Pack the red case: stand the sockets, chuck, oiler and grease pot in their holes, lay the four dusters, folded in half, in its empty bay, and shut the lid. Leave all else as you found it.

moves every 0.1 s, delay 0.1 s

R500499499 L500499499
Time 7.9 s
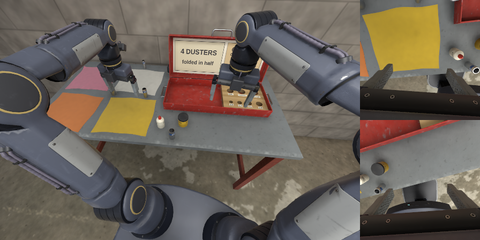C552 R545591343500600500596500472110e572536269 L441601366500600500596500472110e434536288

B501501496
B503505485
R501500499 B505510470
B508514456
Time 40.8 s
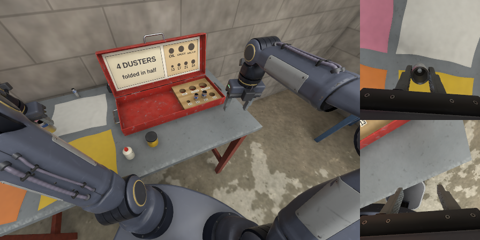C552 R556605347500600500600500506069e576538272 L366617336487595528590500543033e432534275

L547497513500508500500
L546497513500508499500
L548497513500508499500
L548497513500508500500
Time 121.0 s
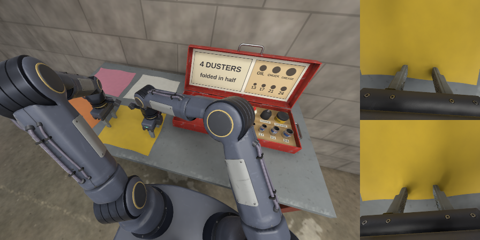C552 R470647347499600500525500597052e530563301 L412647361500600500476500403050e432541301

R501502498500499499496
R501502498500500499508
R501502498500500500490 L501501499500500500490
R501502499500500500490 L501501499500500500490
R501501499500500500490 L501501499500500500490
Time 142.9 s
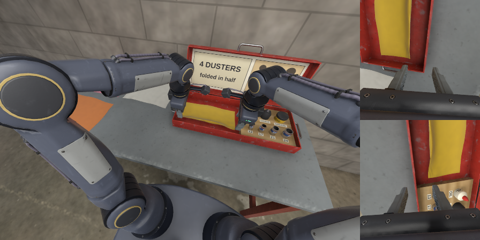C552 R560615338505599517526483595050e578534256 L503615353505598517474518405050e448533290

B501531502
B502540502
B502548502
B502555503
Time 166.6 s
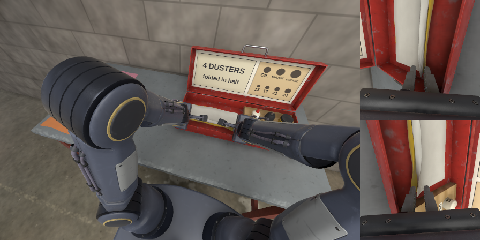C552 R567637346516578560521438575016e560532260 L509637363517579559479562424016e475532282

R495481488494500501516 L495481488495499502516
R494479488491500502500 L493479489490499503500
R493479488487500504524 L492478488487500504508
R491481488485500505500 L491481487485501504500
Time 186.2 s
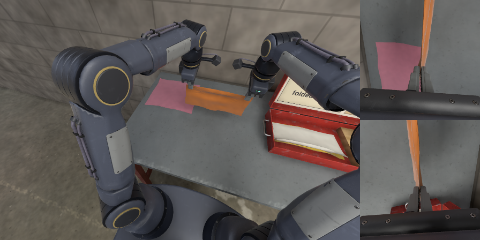C552 R570601359506598520528479594002e571536269 L513601376506598520472521406003e466535299

hold
hold
hold
hold
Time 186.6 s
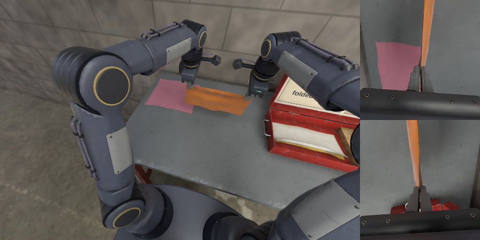C552 R570601359506598520528479594002e571536269 L513601376506598520472521406003e466535299

hold
hold
B500499500
B500493500
B500484500
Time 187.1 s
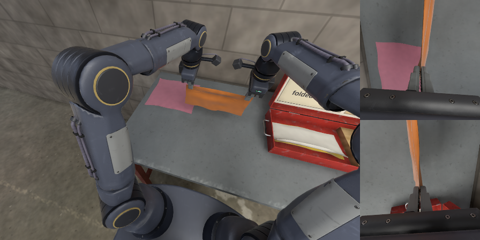C552 R570601359506598520528479594002e572536269 L513601376506598520472521406003e467535299

B500474500
B499465499
B499458499
B499451499
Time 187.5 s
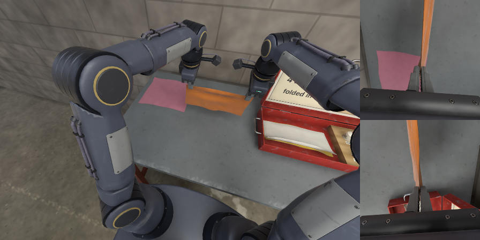C552 R570601359506598520528479594002e572536268 L513601376506598520472521406003e467535299

B499445499
B499438499
B499435499
B499432499
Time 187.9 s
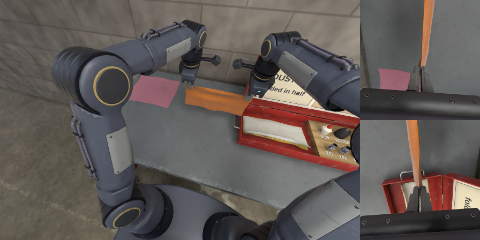C552 R570601359506598520528479594002e568536270 L513601376506598520472521406003e463535300

B499433499
B499431499
B499432499
B499436499
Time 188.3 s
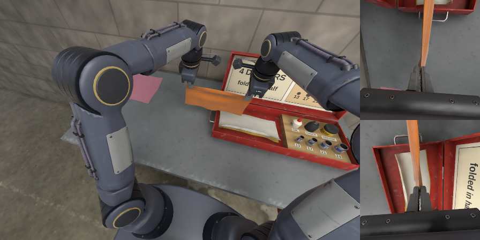C552 R570601359506598520528479594002e568536270 L513601376506598520472521406003e463535300

B499439499
B499444499
B499451499
R498499500 B499457499
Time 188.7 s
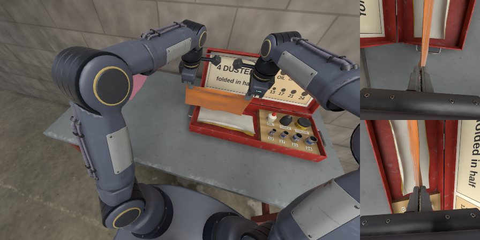C552 R570601359505598520528479594002e571536269 L513601376506598520472521406003e466535299

B500465500
B500475500
B500484500
hold
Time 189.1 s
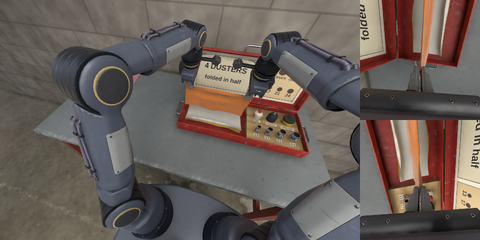C552 R570601359505598520528479594002e570536269 L513601376506598520472521406003e465535300

hold
hold
hold
hold
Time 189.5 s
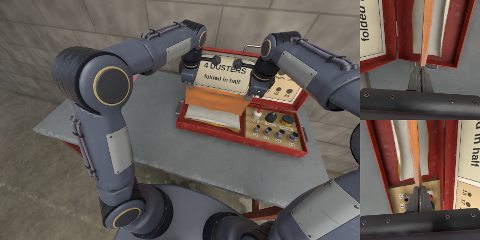C552 R570601359506598520528479594002e572536269 L513601376506598520472521406003e467535299

hold
hold
hold
R504502510502500499500 L504502508502500500500
R509504520504500498500 L509504518504500499500
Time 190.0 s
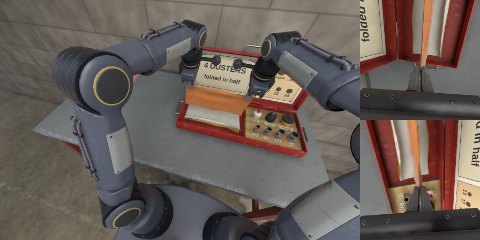C552 R570601359506598521528479594002e571536269 L513601377506598520472521406003e466535299

R510507523504499498500 L510506521504500499500
R509506519504499499500 L508506518504499499500
R507506516504499499500 L507507515504499499500
R505507513503500499500 L505507512503500498500
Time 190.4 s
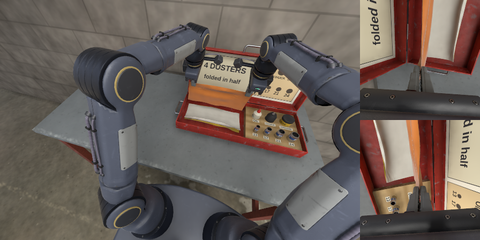C552 R574604368507596525527474593002e571538275 L517604385507597525473526407003e471538303

R503508511503500499500 L503508510503500499500
R503508509503500499500 L502508509503500499500
R503509506503500499500 L503508507503500499500
R502509505503500499500 L502509505503500499500
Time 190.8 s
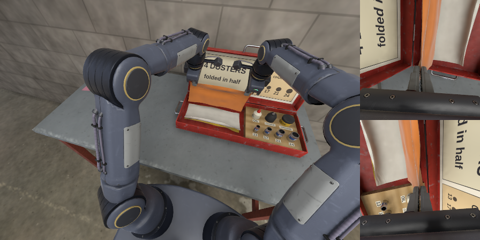C552 R576608374509595530526469591002e571540278 L519608390509595530474531409003e473540306

R501510504 L501511504
R500510503502500499500 L500510502502500499500
R500506501 L500506501
R500501499501500500500
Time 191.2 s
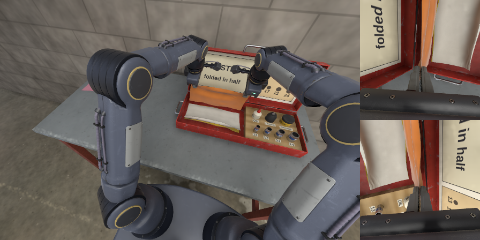C552 R577613376510594533526466590002e571541279 L519613392510594533474534410003e473540307

hold
hold
hold
hold
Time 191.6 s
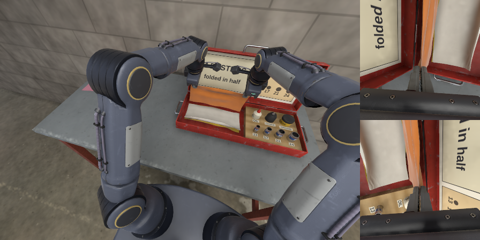C552 R577613375510594533526466590002e571541279 L519613392510594533474535410003e473540307

hold
hold
hold
R499503497 L499503497
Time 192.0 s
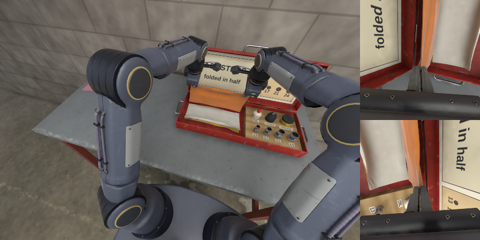C552 R577613375510594533526466590002e571541279 L519613392510594533474534410003e473540307

R498507496501500500500 L499506495
R498508495 L498507494501500500500
R498507493501500500500 L498507494
R498507492502500499500 L498508492502500500500
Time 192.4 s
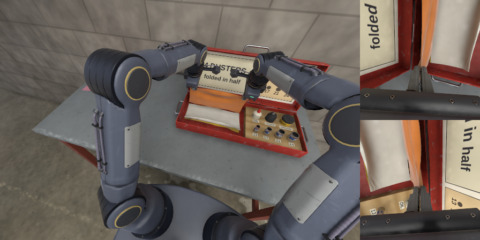C552 R576616374510594534526465590002e571540278 L519615391510594534474535410003e473540306

R498507492502500499500 L498507491
R497507491502500500500 L497507490502500499500
R497506490502500500500 L497507491502500499500
R497507489503500499500 L497507490503500499500
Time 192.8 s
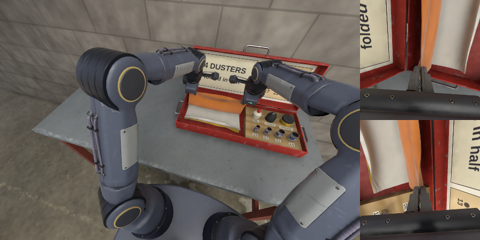C552 R575619371510593536526462589002e572539276 L518619387511593536474538411003e472538304

R497508489 L497507489
R496508488502500499500 L496508488502500500500
R496510488503500499500 L496511488503500500500
R496511487 L496511487503500499500
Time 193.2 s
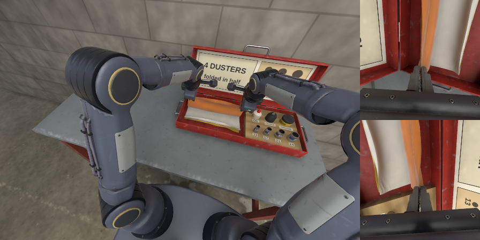C552 R574623366511591540525459587002e571537272 L517623383511591540474541413003e470537301

R496512487502500499500 L496511486502500499500
R496512487502500499500 L496511487502500499500
R496511488502500499500 L496512488
R496511488502500500500 L496512488502500500500
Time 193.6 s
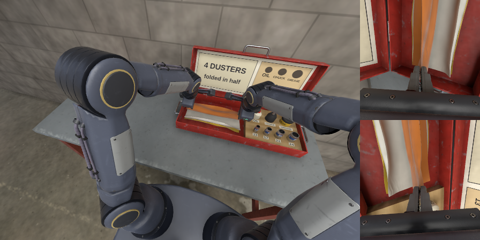C552 R572629361513590543525456586002e570536269 L515628377513589543475545414003e469535298

R497510489502500500500 L496510489502500500500
R497510489502500499500 L497510489502500499500
R497510490502499499500 L497510490
R497509490 L497509490501500500500
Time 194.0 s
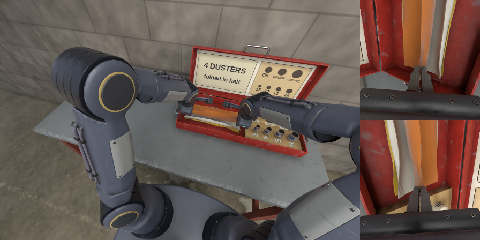C552 R571633356513588545524453585002e569535267 L514633373513588545476547415003e470534295

R497508490501500500500 L497508490501500500500
R497508490 L497507490
R497507490 L497507490
R497506491 L497506491
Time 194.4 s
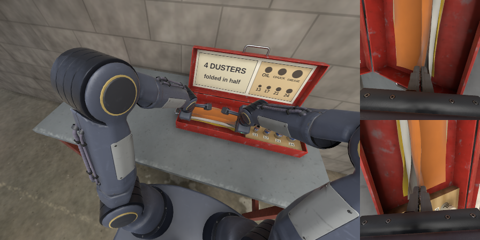C552 R570637352513588546524452584002e567534266 L513637369513588546476548416003e471534294

R497504491 L497505491e506499494
R497503491 L497503491e504499494
R498502490499500500500 L498502490499500501500
R497501490498500501500 L497501490498500501500
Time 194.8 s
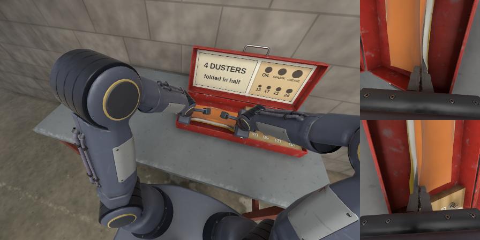C552 R569639349513588546524452584002e566534265 L511639365513588546475548416003e472533291

R497500491497500501500 L497501491497500501500
R498500494 L498500494
hold
hold
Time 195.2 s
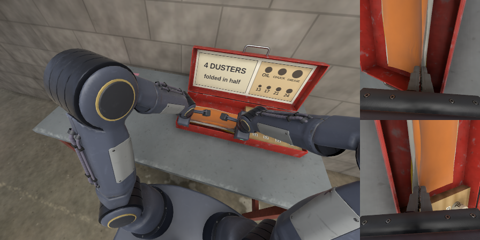C552 R568640346512589543525455586002e567533264 L511640362512589543475545414003e471533291

hold
hold
R500499499500500500512 L500499499500500500511
hold
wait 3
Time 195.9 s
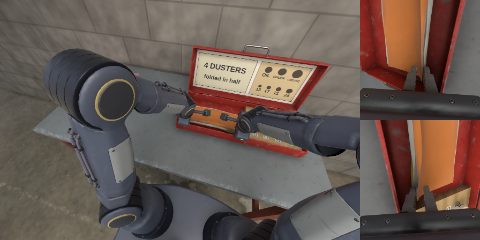C552 R568640346512589543525455586014e567533264 L511640362512589543475545414014e471533291

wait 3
R499494496 L498494496500500499500
R498489493 L497489493
R497485491 L497485491
R497483492498500500508 L497483492499500501509
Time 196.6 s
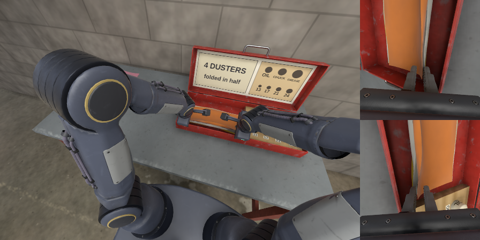C552 R568638344512589543525455586014e568533261 L510637361513589543475545414014e468532289

R497480493494501501500 L496481493495500502500
R497477494491501503522 L496478493491500503522
R496477495488500504500 L495477495487500504500
R495478496486499504524 L495478496485500504515
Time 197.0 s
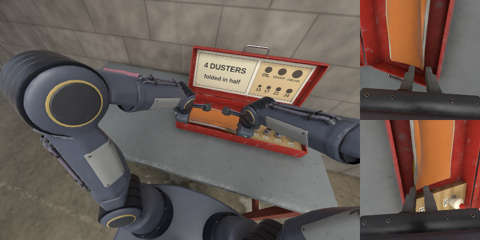C552 R567630342511592538526460588014e572532255 L509630358511592539474540412022e461531287

R494483498487499504500e495501511 L496482498487500503500
R494487500489500504506 L496487500489500503506
R494490503491500503500 L495491502491500503500
R496494504492500502500 L495494504493500502500
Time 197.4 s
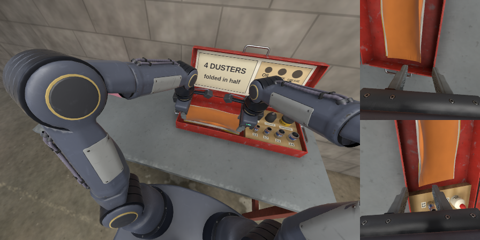C552 R564621341505598518527482594049e571533259 L507621357506598518473518406050e460532290

R497497502 L497496503496500501500
L498498500498500501500
R500499499
hold
